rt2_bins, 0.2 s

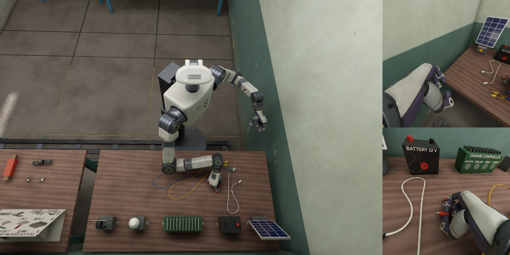R 501 -233 -4, 45 4 -89, 10 -100 0, 0, tips 18 35 106, 23 55 107, 7 44 65, -9 41 57, -21 40 52. L 463 195 179, 2 -62 -78, -100 -4 0, 11, tips 17 -29 106, 18 -65 108, 6 -43 74, -10 -40 66, -22 -39 60. Base. Camera 458 -576 1518, -23 34 -91, 78 62 4

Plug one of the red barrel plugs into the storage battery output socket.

0 128 128 134 130 129 122 255 128 128 128 128 128 128 128 128 127 128 129 127 128 129 127 128 128 128 128 128 128 226 128 128 128 128 128 128 128 128 128 128 128 128 128 128 128 128 128 128
